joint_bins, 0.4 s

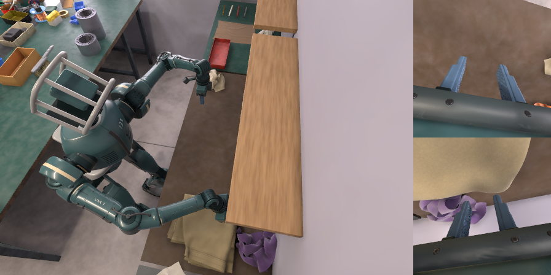R joints 86 6 -96 52 -111 54 40, 693 -6 869, 55 15 -82, -26 96 0, 36. L joints 136 96 -112 115 96 -113 36, 311 457 1002, 1 0 -100, -26 97 0, 50. Torso joints 328. Base. Camera 681 -281 1929, -23 48 -85, 90 43 0

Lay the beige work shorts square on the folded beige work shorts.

124 128 127 124 126 123 127 84 128 128 128 128 128 128 128 117 128 128 128 128
